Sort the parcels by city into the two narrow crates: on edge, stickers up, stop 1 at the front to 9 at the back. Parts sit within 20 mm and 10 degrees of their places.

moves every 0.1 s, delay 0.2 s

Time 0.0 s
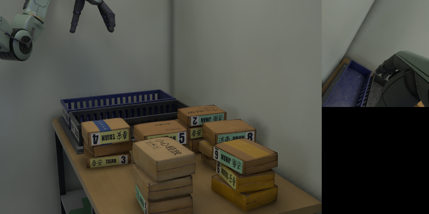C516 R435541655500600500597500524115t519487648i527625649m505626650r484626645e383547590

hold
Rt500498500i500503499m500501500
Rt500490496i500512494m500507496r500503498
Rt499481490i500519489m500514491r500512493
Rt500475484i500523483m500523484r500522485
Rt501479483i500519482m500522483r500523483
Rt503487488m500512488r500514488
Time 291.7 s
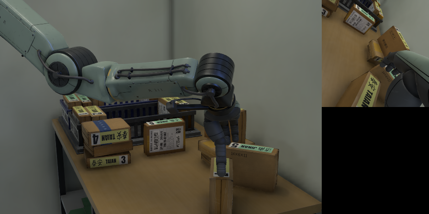C516 R534603487517599499515498599115t519469637i528644636m505645637r484646633e447549494

hold
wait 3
R500499501
hold
hold
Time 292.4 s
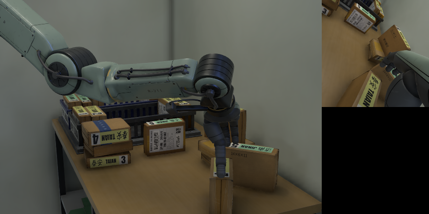C516 R534603487517599499514499599115t519469637i528644636m505645637r484646633e447550494

hold
R500503500
R500507500
R501512500
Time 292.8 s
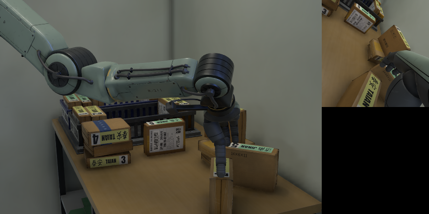C516 R534603487517599499514499599115t519469637i528644636m505645637r484646633e447550494

R501515500
R501513500
R501509500
hold
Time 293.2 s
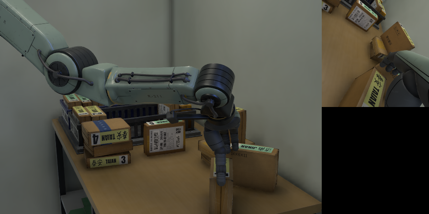C516 R534610487517599499514499599115t519469637i528644636m505645637r484646633e448549494

hold
Rt500502501i500500501m500499501r500498502
Rt500505503i500497503m500496504r500495504
Ri500496504r500494504
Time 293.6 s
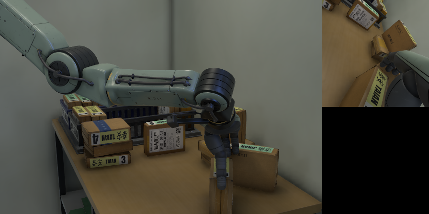C516 R534610487517599499514499599115t519469637i528644636m505645637r484645633e448549494

Ri500495504m500495504r500494504
Ri500494504m500495504r500495504
Ri500494504m500495504r500495503
Rt500501501i500494504m500494504r500495503
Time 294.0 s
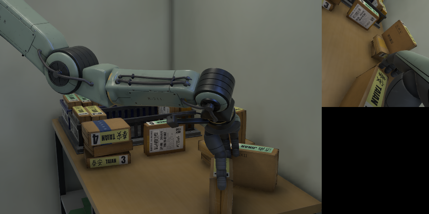C516 R534610487517599499514499599115t519474640i528638642m505638643r484637639e448549494

Rt500502501i500495503m500494503r500495503
Rt500504502i500499501m500494503r500496503
Rt500504502m500495503r500496503
Rt500504502i500501499m500495502r500495503
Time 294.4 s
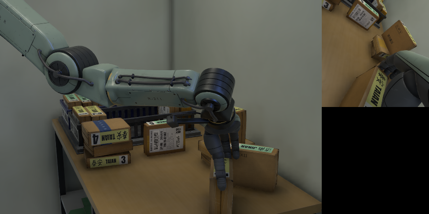C516 R534610487517599499514499599115t519477641i528634644m505632647r484632642e448549494

Rt500501500i500497501m500499500r500495502
Rt500508502i500493503m500497500
Rt500514504i499489504m500495500
Rt500516505i499489504m500493501
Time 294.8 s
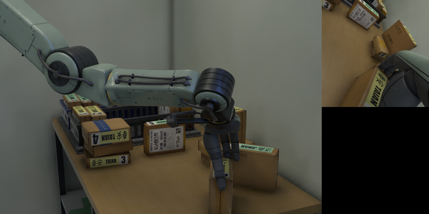C516 R534610487517599499514499599115t520479642i528632645m505630648r484626645e448549494

R500501500t500515504i500488504m500492502
Rm500491502r500499500
R499501500500500499500i500487504
Rt500511502
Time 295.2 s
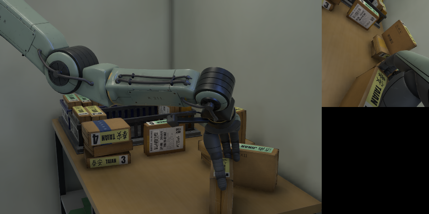C516 R534610487517598498514500599115t519484645i528633645m505631648r484626645e448549494

hold
R499501501
R497496503
R494490507
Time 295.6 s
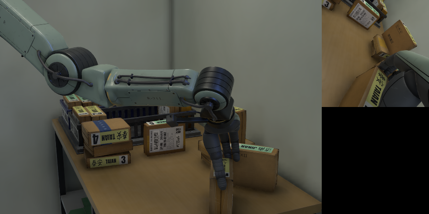C516 R534610487518598498514500599115t519484645i527632645m505631648r484625645e447550494

R489484513500499498500
R485481519500499497500
R482482522500499497500t497510502m500490502
R481482526500499497500
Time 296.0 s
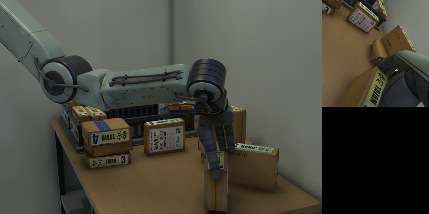C516 R529603494521598498513499599115t521484645i528632645m505631648r484625645e441558498

R479482531500499497500
R477481535500498496500
R477479541500497496500
R478477548500497496500
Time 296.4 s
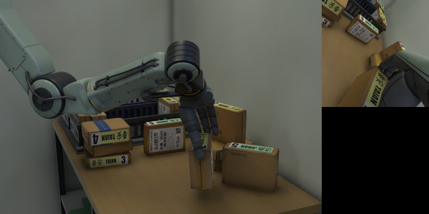C516 R520596506526596498512499599115t520484645i528632645m505631648r484625645e432569506

R482477551500497495500
R486478553500496495500
R489479555500495496500
R491480556500495497500
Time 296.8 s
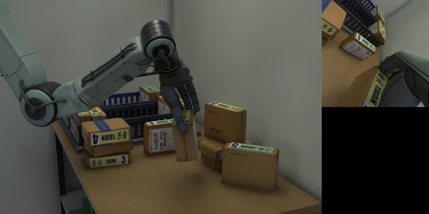C516 R511585530534594498506500600115t520484645i528632645m505631648r484625645e424576516

R492483557501495497500
R492485558501494498500t497510501i500486504
R491488559501494499500
R490491560501493500500
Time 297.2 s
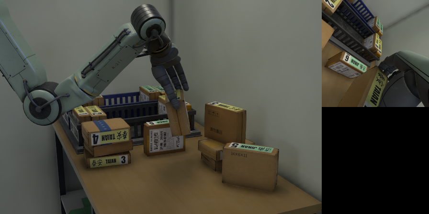C516 R507578556538593501498500600115t519484645i528632645m505631648r484625645e424577526

R489494560500493501500
R488496559500492503500
R487497560500491505500
R487499559500491506500
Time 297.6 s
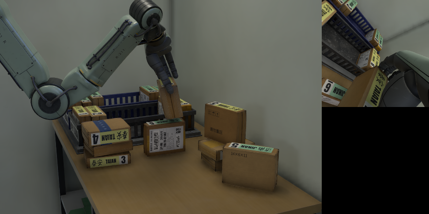C516 R501576583535594504487501599115t519484645i528632645m505631648r484625645e425576537

R488500560500490506500
R488500560500490507500
R489500558499490507500
R491500552499491507500t497508501m500489501
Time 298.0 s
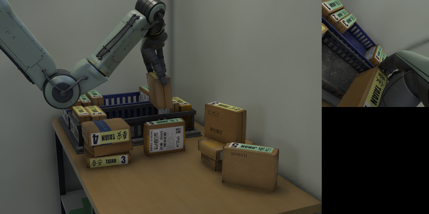C516 R494576609524597506472501596115t519484645i528632645m505631648r484625645e429571550

R493500538500493505500
R496500523500496503500
R498499510
hold
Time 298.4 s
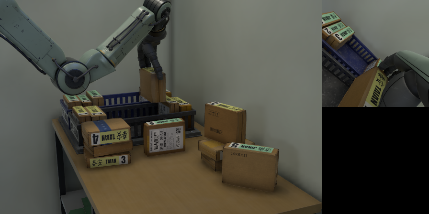C516 R491577624517598506464501593115t519484645i528631645m505630648r484625645e433565560

hold
hold
hold
R500500499
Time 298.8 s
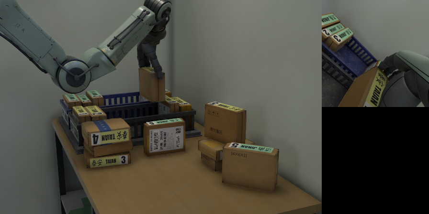C516 R491577624517598506464500593115t519483645i528631645m505630648r484625645e433565560

R501505499501499500500
R501512500
R501520500t499509502i500486505m500490502
R500527500
R500531500
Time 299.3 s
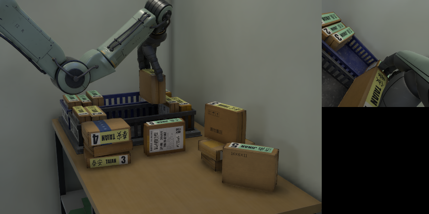C516 R491581624517598507463499593115t519483645i528631645m505630648r484625645e431567559

R500531500
R499531501
R498530503
R499526504500500500500
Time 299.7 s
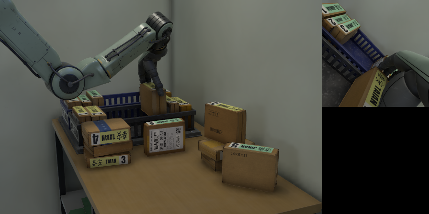C516 R491597625516598507463499593115t519483645i528632646m506630648r484625645e427571557

R501520503
R505511503
R507504503
R508499503
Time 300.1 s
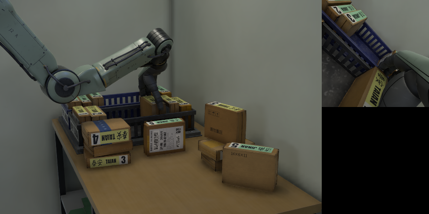C516 R491606626516598507463500593115t519483645i528632646m506630648r484625645e426572557

R507499502
R506500500
R505500499
R504501497
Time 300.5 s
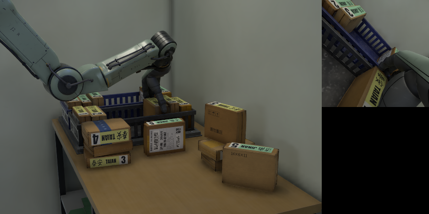C516 R495607627516598507463499593115t521483645i529632646m506630648r484625645e428570558

R503501496
Ri498485504m499490501r500497501
R502500498
hold
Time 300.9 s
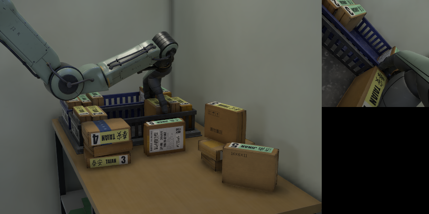C516 R495607626516598507463499593115t521483645i528631646m506630648r484626645e428570557

Rr501495501
Rt497507501i499489503m499492501r501496501
Rt499502500i500496501m500497500r500499500
Rt500499500i500501500m500501500r500501500
R502498499t500499500i500501500
Rt499500500m500500499r500501500
R501498499t499500499i499499500m500500499r500501500
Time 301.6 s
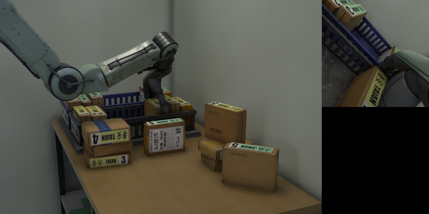C516 R496607626517598507463499593115t522480644i529635644m506632648r484628645e428570557

R501498499t499498498i499501498m500502498r500503498
Rt502493495i499507494m499507494r500508495
Rt500491494i499508493m499508493r500511493
R499500500t496495497i500505497m499506496r500509494
